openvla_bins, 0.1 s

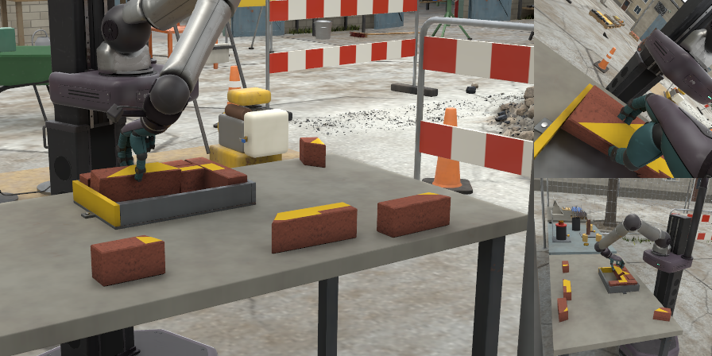R -282 -19 1879, -11 90 42, -53 -41 74, 42, tips 16 18 124, 24 75 125, 7 75 126, -10 43 56, -22 41 51. Base. Camera 1340, 0 -97 -25

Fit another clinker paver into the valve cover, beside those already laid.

128 131 129 128 128 128 71 127 125 130 128 130 128 128 130 129 128 128 128 128 128 128 128 128 128
